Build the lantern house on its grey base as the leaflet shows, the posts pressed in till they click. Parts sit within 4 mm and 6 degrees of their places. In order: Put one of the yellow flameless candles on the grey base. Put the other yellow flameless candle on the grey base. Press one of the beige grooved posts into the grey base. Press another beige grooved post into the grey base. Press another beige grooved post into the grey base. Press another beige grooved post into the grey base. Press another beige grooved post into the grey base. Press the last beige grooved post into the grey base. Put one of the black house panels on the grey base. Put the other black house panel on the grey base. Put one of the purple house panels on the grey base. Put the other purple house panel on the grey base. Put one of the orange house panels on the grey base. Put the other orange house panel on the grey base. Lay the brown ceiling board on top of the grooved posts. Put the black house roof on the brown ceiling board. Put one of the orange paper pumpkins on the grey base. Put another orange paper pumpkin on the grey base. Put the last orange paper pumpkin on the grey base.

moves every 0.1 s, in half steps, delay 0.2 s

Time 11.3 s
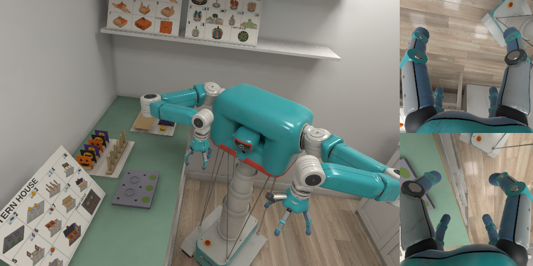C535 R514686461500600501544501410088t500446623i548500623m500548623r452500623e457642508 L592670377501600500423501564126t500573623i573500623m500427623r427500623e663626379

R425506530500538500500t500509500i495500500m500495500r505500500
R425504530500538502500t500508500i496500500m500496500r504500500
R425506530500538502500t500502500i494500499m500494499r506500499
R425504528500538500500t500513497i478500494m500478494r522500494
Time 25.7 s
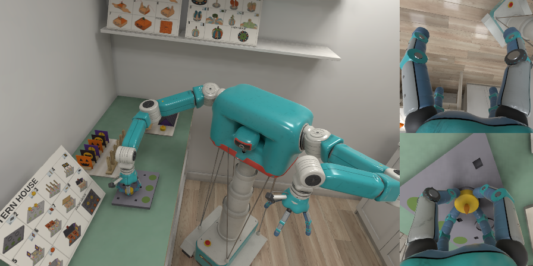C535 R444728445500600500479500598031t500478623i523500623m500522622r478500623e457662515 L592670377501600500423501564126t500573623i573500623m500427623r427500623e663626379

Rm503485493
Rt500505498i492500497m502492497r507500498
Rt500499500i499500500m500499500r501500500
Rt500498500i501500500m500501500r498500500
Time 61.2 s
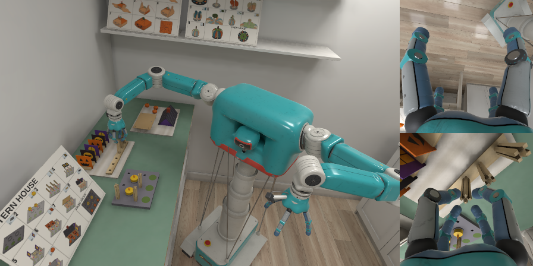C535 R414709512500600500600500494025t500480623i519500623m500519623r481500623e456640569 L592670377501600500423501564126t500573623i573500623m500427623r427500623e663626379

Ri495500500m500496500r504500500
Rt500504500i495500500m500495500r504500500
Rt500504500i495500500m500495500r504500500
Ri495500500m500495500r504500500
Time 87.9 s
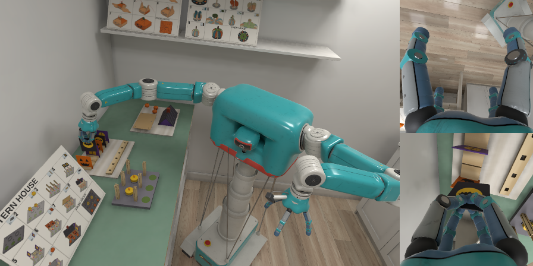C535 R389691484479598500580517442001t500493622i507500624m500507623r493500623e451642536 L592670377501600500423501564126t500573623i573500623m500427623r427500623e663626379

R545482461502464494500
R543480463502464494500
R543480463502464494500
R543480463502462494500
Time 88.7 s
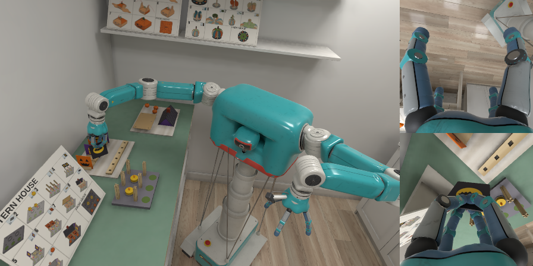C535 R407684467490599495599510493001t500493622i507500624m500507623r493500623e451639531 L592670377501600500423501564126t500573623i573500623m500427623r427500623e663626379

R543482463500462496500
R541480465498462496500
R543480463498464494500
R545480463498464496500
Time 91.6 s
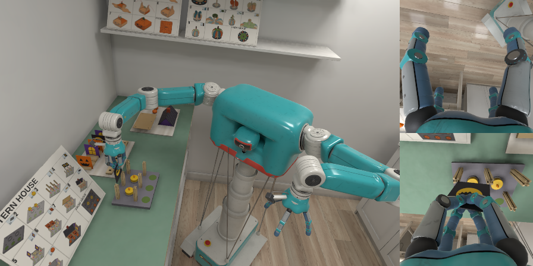C535 R433691444503600492574503567001t500493622i507500624m500507623r493500623e454644516 L592670377501600500423501564126t500573623i573500623m500427623r427500623e663626379

R502502506494500502500
R502500504492500500500
R500502504494500500500
R500504506494500500500
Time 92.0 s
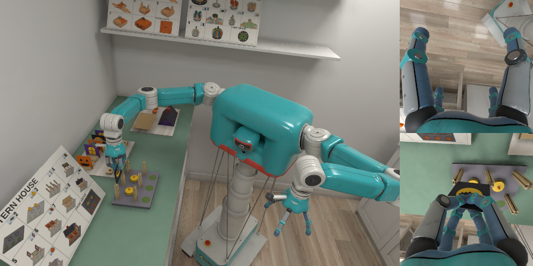C535 R433692444503599488574506567001t500493622i507500624m500507623r493500623e453646519 L592670377501600500423501564126t500573623i573500623m500427623r427500623e663626379

R502504506494500500500m501480487r519501488
R502504506494500500500
R500506506494500500500
R500506508492500500500
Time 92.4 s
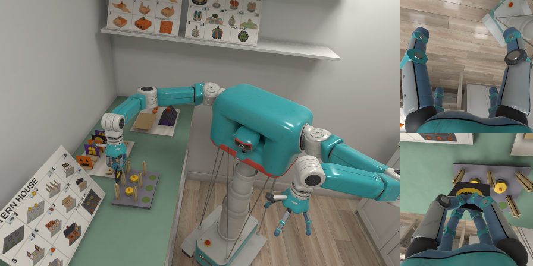C535 R433694445502599484574509567001t500493622i507500624m500507623r493500623e453647523 L592670377501600500423501564126t500573623i573500623m500427623r427500623e663626379

R502504508492500500500
R502502506
Rm501480487r519501488
Rm501480487r519501488
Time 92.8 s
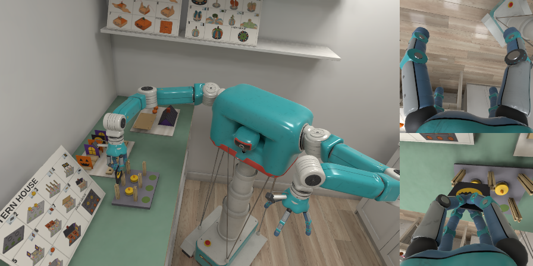C535 R433695446502598480574512566001t500493622i507500624m500507623r493500623e452648526 L592670377501600500423501564126t500573623i573500623m500427623r427500623e663626379

Rm501480487r519501488
Ri479501486m501480486
Ri479501486m501480486
Rm501480487r519501488
R502498500m501480487r519501488
Rm501480487r519501488
Ri479501486m501480486
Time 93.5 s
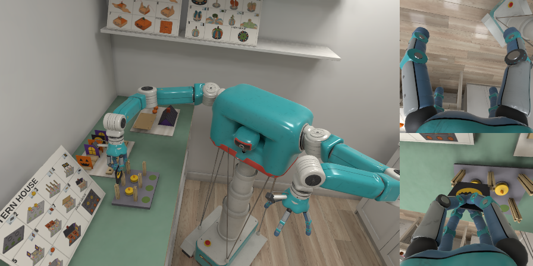C535 R433696446502598480574512566001t500493622i507500624m500507623r493500623e452648526 L592670377501600500423501564126t500573623i573500623m500427623r427500623e663626379

Ri479501486m501480486
Ri479501486m501480486
R500506502t500508495i484501490m502484490r515501491
R500522504498500500500t500506497i487501493m501488493r511501494
R500538504t500504498i489501495m501490495r508501496
R500544504t500503498i491501495m501492495r507501496
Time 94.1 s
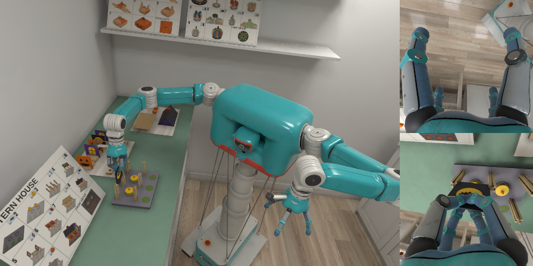C535 R433698446503598479574512566002t500492623i507500624m500507623r492500623e452649527 L592670377501600500423501564126t500573623i573500623m500427623r427500623e663626379

R502548502t500503498i492501496m501493496r505501497
R502548500t500502499i493501496m501493496r505501498
R500540502i494501497m501494497r504501498
R500530502m501495497
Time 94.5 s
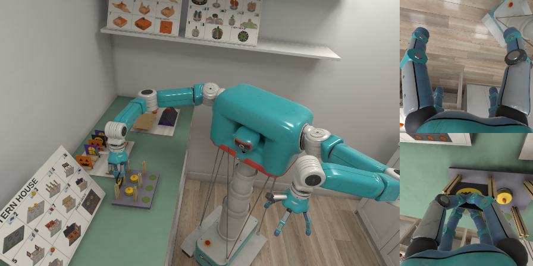C535 R433709446503598479574512566003t500492623i507500624m500508623r491500623e453654527 L592670377501600500423501564126t500573623i573500623m500427623r427500623e663626379

R500516502t500502499r504500498
R500506502i495500497
Rm501495498r503500499
hold
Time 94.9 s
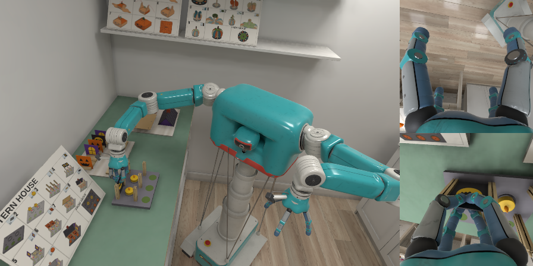C535 R433713446503598479574512566004t500492623i508500624m500509623r491500624e453657527 L592670377501600500423501564126t500573623i573500623m500427623r427500623e663626379

Ri495500498m501496498
Rt500501500i497500499m500498499r502500499
Rt500501500i499500500m500500499r500500499
Rt500498500i501500500m500501500r499500500
Rt500497500i503500500m500503500r497500500
Rt500495500i504500500m500504500r496500500
Rt500492500i510500500m500508500r491500500
R502498500t500490500i513500499m500512500r489500500
Ri510500499m500509500
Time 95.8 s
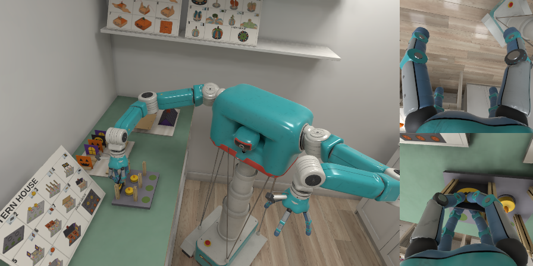C535 R433713446502598479574513566014t500486623i512500624m500513623r487500624e453657527 L592670377501600500423501564126t500573623i573500623m500427623r427500623e663626379

Rm500505500r495500500
Ri502500500
hold
hold
R500486504
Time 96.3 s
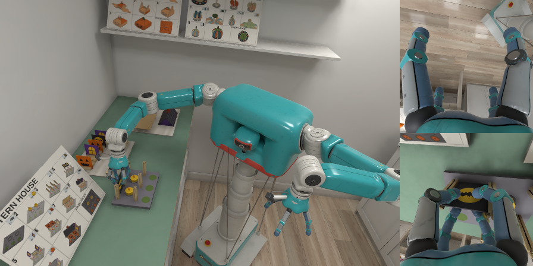C535 R433714446502598479574513566030t500479623i522500623m500522623r478500624e453657527 L592670377501600500423501564126t500573623i573500623m500427623r427500623e663626379

R500466512
R496448518500498502500
R493438524500492502500
R481448536502484504500
R469472553504472506500
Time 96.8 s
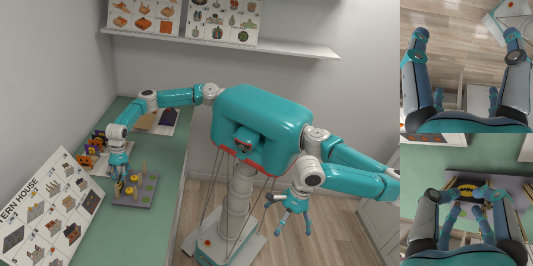C535 R433706449502598479573513567030t500479623i522500623m500522623r478500624e452652530 L592670377501600500423501564126t500573623i573500623m500427623r427500623e663626379

R461492561504466508500
R460498565504464508500
R460496565504464508500
R460496565504464506500
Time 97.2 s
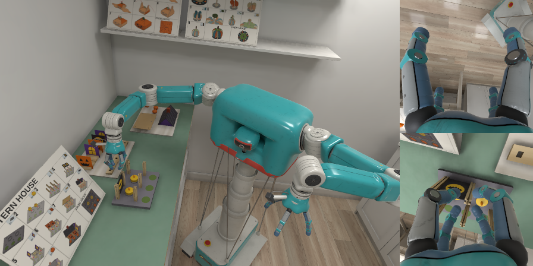C535 R426701460502598482557514581030t500478623i522500623m500522623r478500624e451649538 L592670377501600500423501564126t500573623i573500623m500427623r427500623e663626379

R462496563504464506500
R462498565506462506500
R462498565506462506500
R460496565504464506500
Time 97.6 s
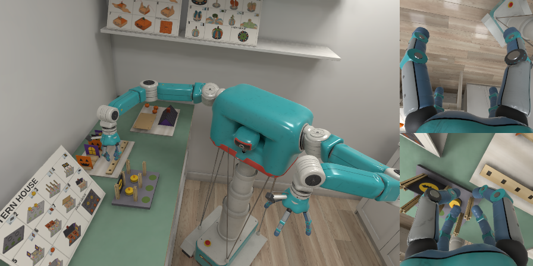C535 R417701473502599485532513594030t500478623i522500623m500522623r478500624e451647546 L592670377501600500423501564126t500573623i573500623m500427623r427500623e663626379

R460496565504464506500
R460498563504462506500
R460496563504462506500
R462498565506464504500
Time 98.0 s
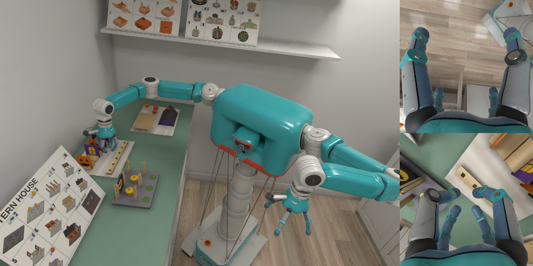C535 R408701487501599489504511599030t500478623i522500623m500522623r478500624e452646551 L592670377501600500423501564126t500573623i573500623m500427623r427500623e663626379

R460498565506464504500
R460498565504462504500
R460496563504462504500
R462496563506462504500
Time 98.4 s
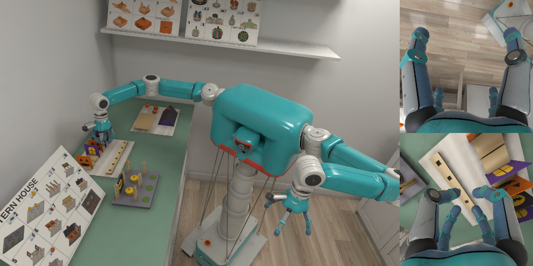C535 R399701501501600493477507597030t500478623i522500623m500522623r478500624e452645554 L592670377501600500423501564126t500573623i573500623m500427623r427500623e663626379

R462496563506462504500
R460496565506462502500
R462504563506464502500
R465514555504468502500
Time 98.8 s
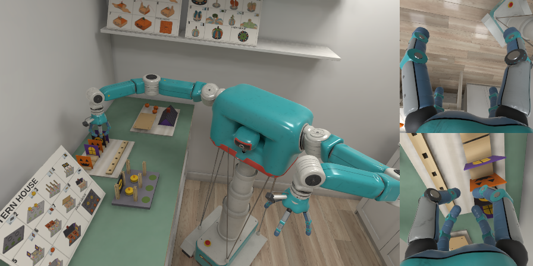C535 R390701515500600497451503587030t500478623i522500623m500522623r478500624e452645554 L592670377501600500423501564126t500573623i573500623m500427623r427500623e663626379

R475526541504476502500
R488534520502488500500
R498530506
R500514500
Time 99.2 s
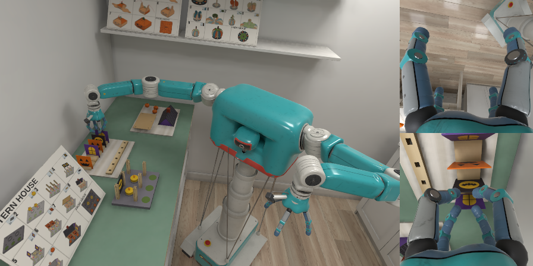C535 R384705525500600500434500575030t500478623i522500623m500522623r478500624e452647550 L592670377501600500423501564126t500573623i573500623m500427623r427500623e663626379

hold
hold
hold
R500512500t500505500i495500500m500495500r506500500
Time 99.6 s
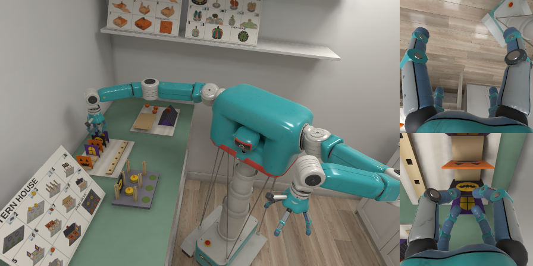C535 R384708525500600500434500575030t500478623i522500623m500522623r478500624e452649549 L592670377501600500423501564126t500573623i573500623m500427623r427500623e663626379

R498526500
R498532500t500506500i495500500m500494500r506500500
R500526502t500506500i495500500m500494500r507500500
R502516502t500505500i495500500m500494500r506500500
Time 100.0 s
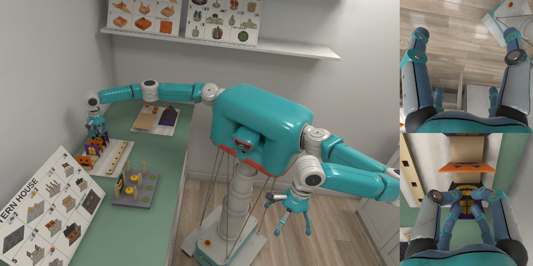C535 R383713525500600500434500575021t500483623i518500623m500517623r483500624e451651547 L592670377501600500423501564126t500573623i573500623m500427623r427500623e663626379

Rt500506500i495500500m500494500r507500499
Rt500506500i494500500m500494500r507500499
Rt500506500i494500500m500494500r506500500
Rt500501499i494500499m500493499r501500499
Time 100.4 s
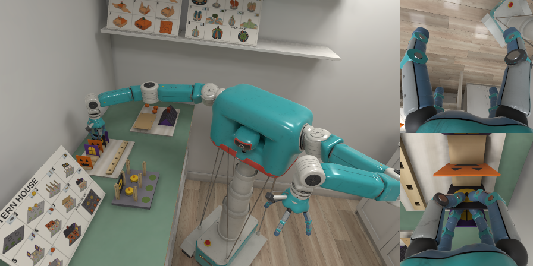C535 R383715525500600500434500575007t500490624i512500624m500511624r490500624e452652547 L592670377501600500423501564126t500573623i573500623m500427623r427500623e663626379

Rt500500499i494500499m500498499r500500499
Rt500505497i495500497m500494496r507500496
Rt500511495i489500493m500487492r515500493
Rt500516492i482500488m500480488r521500488
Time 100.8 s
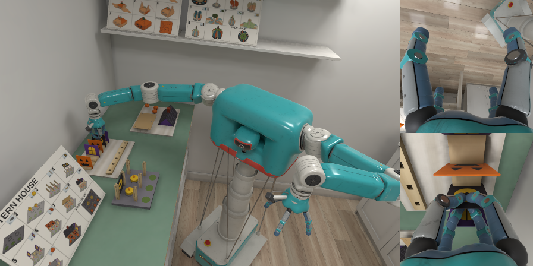C535 R383715525500600500434500575004t500491623i509500624m500509624r491500624e452652547 L592670377501600500423501564126t500573623i573500623m500427623r427500623e663626379

R500494500t500515492i481500488m500479487r521500487
R500480500t500515491
R502460502
R502436502
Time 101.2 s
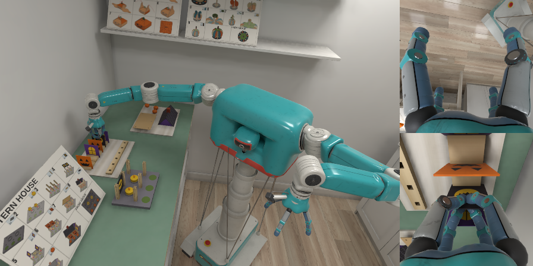C535 R383714525500600500434500575000t500493623i507500623m500507623r493500623e451652547 L592670377501600500423501564126t500573623i573500623m500427623r427500623e663626379

R506420498500504500500
R516414486498512502500
R527418473498522502500
R537440463496530500500
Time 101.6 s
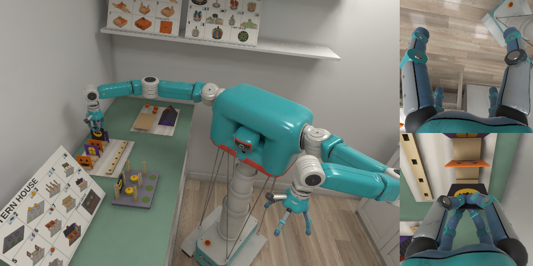C535 R385699523500600500437500578000t500493623i507500623m500507623r493500623e452644552 L592670377501600500423501564126t500573623i573500623m500427623r427500623e663626379

R541464457496536498500
R543480455496536498500
R543482455496536500500
R545480455496538500500
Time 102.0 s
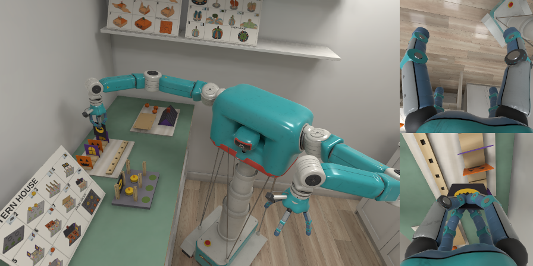C535 R393690514499600498457502590000t500493623i507500623m500507623r493500623e453639557 L592670377501600500423501564126t500573623i573500623m500427623r427500623e663626379

R545480455496538498500
R543482455496538498500
R543482455496538498500
R545480455494538498500
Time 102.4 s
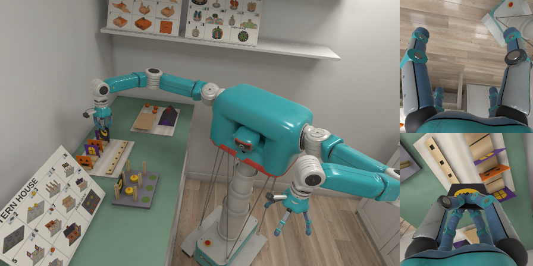C535 R402687504498600496484504599000t500493623i507500623m500507623r493500623e453638559 L592670377501600500423501564126t500573623i573500623m500427623r427500623e663626379

R545480455494538498500
R543480455496536498500
R543482455496536498500
R543482455496538498500
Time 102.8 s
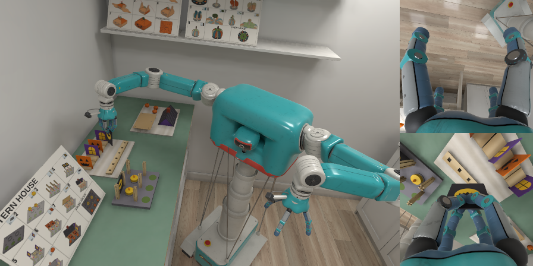C535 R411683494498600493511508599000t500493623i507500623m500507623r493500623e453637558 L592670377501600500423501564126t500573623i573500623m500427623r427500623e663626379

R545480455496538498500e498488484
R545480455494536496500e498488484
R543480455494536496500e498496484
R543482455496538496500
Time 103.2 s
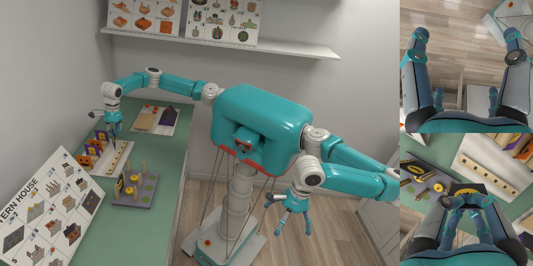C535 R421679484496599490538510592000t500493623i507500623m500507623r493500623e453635555 L592670377501600500423501564126t500573623i573500623m500427623r427500623e663626379

R543482457496538496500
R545482455494536496500i482499488m499480487r520499487
R543488457494534496500i482499488m499480487r520499487
R535518465496528498500i482499488m499480487r520499487
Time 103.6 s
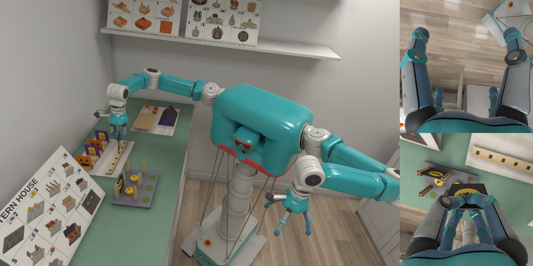C535 R430676474496599488562512578000t500493623i507500623m500507623r493500623e452635550 L592670377501600500423501564126t500573623i573500623m500427623r427500623e663626379

R525550475498522498500i482499488m499481487r520499487
R514558488498512498500i482499488m499481487r520499487
R504544498i482499488m499480487r520499487
R502522502500500500500i482499488m499481487r520499487
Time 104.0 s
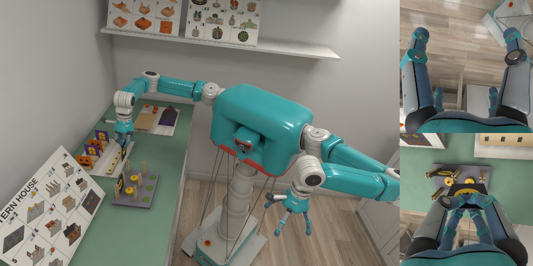C535 R435684468495599486574513566000t500493623i507500623m500507623r493500623e451638547 L592670377501600500423501564126t500573623i573500623m500427623r427500623e663626379

R502506500i482499488m498481487r520499487
Ri482499488m498481487r520499487
Ri482499488m498481487r520499487
Ri482499488m498481487r520499487
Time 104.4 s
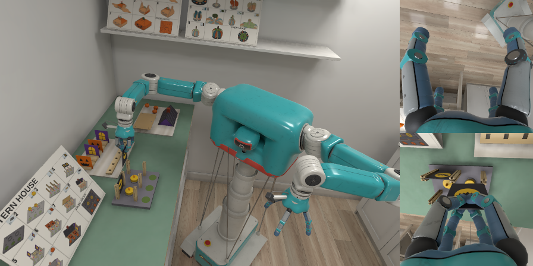C535 R435688468495599486574513566000t500493623i507500623m500507623r493500623e451640547 L592670377501600500423501564126t500573623i573500623m500427623r427500623e663626379

R498502502498502496500i482498488m498481487r520498487
R496508500494504492500i482498488m498481487r520498487
R498512500i482498488m498481487r520498487
R500514500i482498488m498481487r520498487
R502514500500500498500i482498488m498481487r520498487
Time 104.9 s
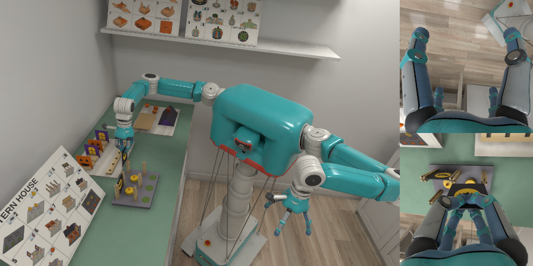C535 R435689468498599484575512565000t500493623i507500623m500507623r493500623e451641547 L592670377501600500423501564126t500573623i573500623m500427623r427500623e663626379

R500512500502500498500i482498488m498481487r520498487
R500506498504500500500i482498488m498481487r520498487
R502504498506500500500t499515491i482498489m498481488r520498487
R502500498506500500500i482498488m498481487r520498487
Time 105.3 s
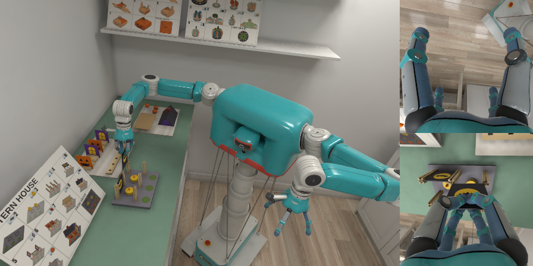C535 R435692468499599485576510565000t500493623i507500623m500507623r493500623e451642546 L592670377501600500423501564126t500573623i573500623m500427623r427500623e663626379

R500502498506500500500i482498488m498481487r520498487
R500504498506500500500t499515490i482498488m498481487r520498487
R500506498506500500500t499515490i482498488m498481487r520498487
R502506496506500500500t499515490i482498488m498481487r520498487
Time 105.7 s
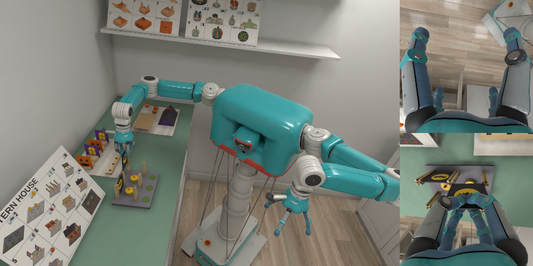C535 R435693467500599489576507565000t500493623i507500623m500507623r493500623e451643543 L592670377501600500423501564126t500573623i573500623m500427623r427500623e663626379

R502506496506500500500t499515491i482498489m498481488r520498487
R500506496506500500500t499515491i482498489m498481488r520498487
R500504496506500500500t499515491i482498489m498481488r520498487
R502502496504500500500t499515490i482498488m498481487r520498487
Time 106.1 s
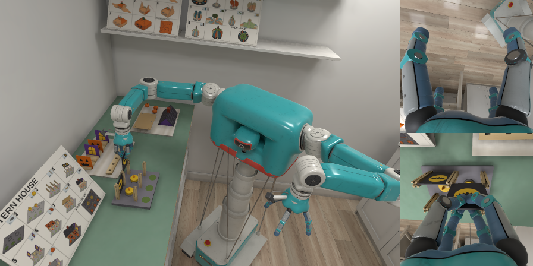C535 R435695466500600494576504565000t500493623i507500623m500507623r493500623e451644540 L592670377501600500423501564126t500573623i573500623m500427623r427500623e663626379

Rt499515490i482498488m498481487r520498487
Rt499515490i482498488m498481487r520498487
Rt499515491i483498489m498481488r520498487
R500500502t499513492i485498491m498483490r518498489
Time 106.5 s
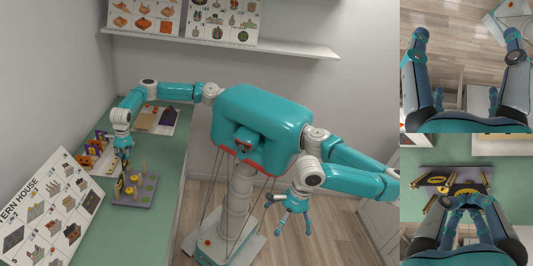C535 R435696466500600496576503565000t500493623i507500623m500507623r493500623e451644538 L592670377501600500423501564126t500573623i573500623m500427623r427500623e663626379

R500514502502500500500t499510494i489498494m498488493r514498492
R500532502t499509495i492498496m498490495r511498494
R500542500t499507496i494498497m498493496r509498495
R500546500t499506497i496498498m498494497r508498496
R502546500i497498498m498495497r507498497
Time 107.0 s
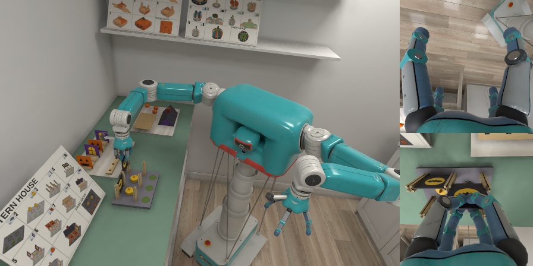C535 R435701466500600497576502565001t500493623i508500623m500508624r492500624e451647538 L592670377501600500423501564126t500573623i573500623m500427623r427500623e663626379

R502544502t500505497i497498498m498496497r506498497
R500534502t500505498i497499498m499496498r506499497
R500524502t500504498i497499499m499496499r505499498
R500512502i497499499m499496499r505499498
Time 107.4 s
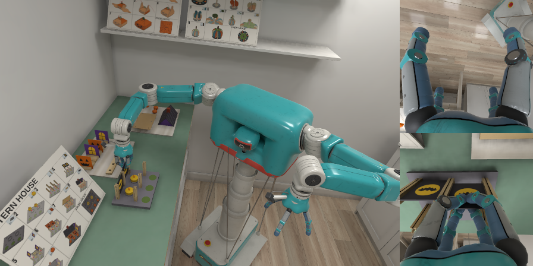C535 R435711466500600497575502566003t500492624i509500623m500508623r492500624e451651537 L592670377501600500423501564126t500573623i573500623m500427623r427500623e663626379

Ri497499499m499496498r505499498
Ri498499499m499496498r505499498
Ri498499499m499496498r505499498
Ri498499499m499497498r505499497
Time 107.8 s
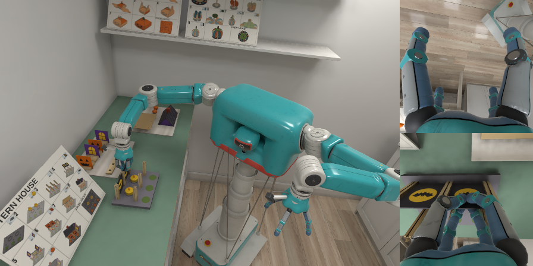C535 R435714466500600497575502566003t500492624i509500623m500508624r492500624e451652537 L592670377501600500423501564126t500573623i573500623m500427623r427500623e663626379

Rt500504498i498499499m499497498r505499497
Rt500502499i499500499m499498499r502500499
Rt500501500i500500501m500500501r500500501
Rt500498500i502500500m500501500r499500500
Rt500497500i503500500m500503500r497500500
Rt500496500i504500500m500504500r496500500
Rt500492500i508500500m500508500r491500500
Rt500489499i511500500m500512499r487500499
R502496500i509500500m500509499r490500499
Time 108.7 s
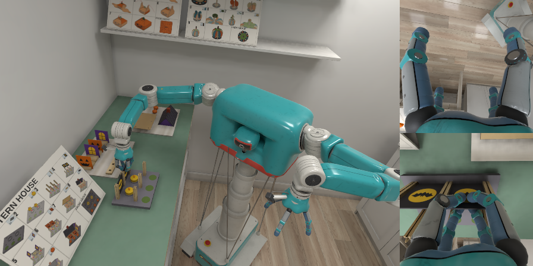C535 R435714466500600497576502566010t500488624i512500624m500512624r488500624e451652537 L592670377501600500423501564126t500573623i573500623m500427623r427500623e663626379

Rr494500499
Ri502500500r498500500
hold
hold
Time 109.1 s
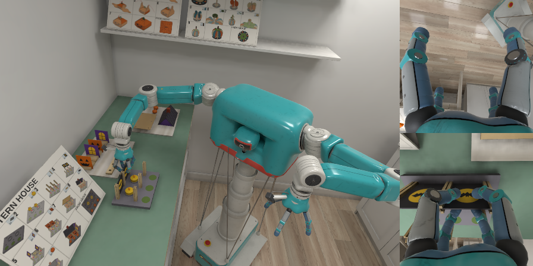C535 R435714466500600497576502566030t500478623i522500624m500521623r478500623e451652537 L592670377501600500423501564126t500573623i573500623m500427623r427500623e663626379

R502486500
R500466500
R494452506500494502500
R482450514500484504500
R473460523502476504500
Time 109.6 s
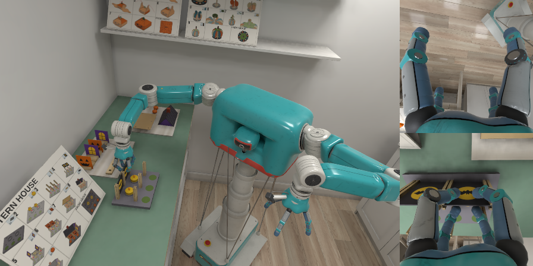C535 R434710465500600497575502566030t500478623i522500623m500522623r478500623e451649538 L592670377501600500423501564126t500573623i573500623m500427623r427500623e663626379

R465478529502468506500
R461492531502464508500
R459496533502464508500
R459496533504464506500
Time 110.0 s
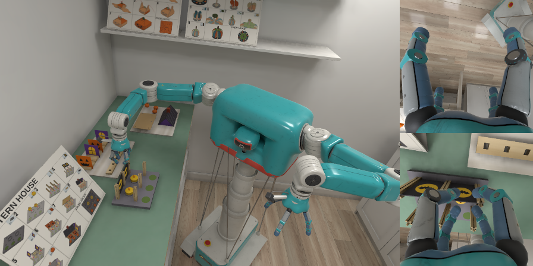C535 R428703470497600498561504580030t500478623i522500623m500522623r478500623e451646541 L592670377501600500423501564126t500573623i573500623m500427623r427500623e663626379

R459496531504464506500
R461494531504464506500
R459494531504462508500
R459496531504462508500
